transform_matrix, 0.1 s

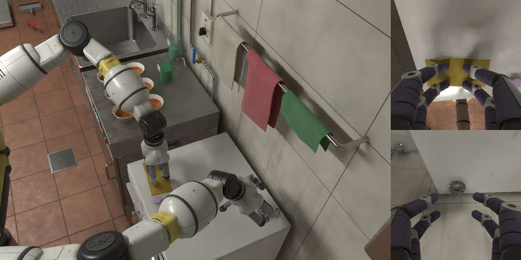R 1120 -181 970, 63 10 -77, -16 99 0, 98, tips 29 -62 235, 29 62 235, -29 61 235, -29 -62 235. L 725 132 876, 1 0 -100, 5 -100 0, 38, tips 29 31 234, 29 -32 235, -29 -31 235, -29 32 235. Camera 607 -862 2262, 19 65 -74, 97 -24 4
right matrix: -0.758 -0.156 0.633 1.120 -0.120 0.988 0.100 -0.181 -0.641 0.000 -0.768 0.970; gripper: 0.098; thumb: 0.029 -0.062 0.235; index: 0.029 0.062 0.235; middle: -0.029 0.061 0.235; ring: -0.029 -0.062 0.235
left matrix: 0.998 0.055 0.006 0.725 0.055 -0.999 0.002 0.132 0.006 -0.002 -1.000 0.876; gripper: 0.038; thumb: 0.029 0.031 0.234; index: 0.029 -0.032 0.235; middle: -0.029 -0.031 0.235; ring: -0.029 0.032 0.235

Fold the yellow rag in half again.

right matrix: -0.759 -0.156 0.633 1.120 -0.120 0.988 0.100 -0.181 -0.640 0.000 -0.768 0.970; middle: -0.029 0.062 0.235
left matrix: 0.995 -0.102 -0.002 0.721 -0.102 -0.995 0.002 0.133 -0.003 -0.002 -1.000 0.874; thumb: 0.029 0.032 0.235; middle: -0.029 -0.032 0.235; ring: -0.029 0.031 0.235
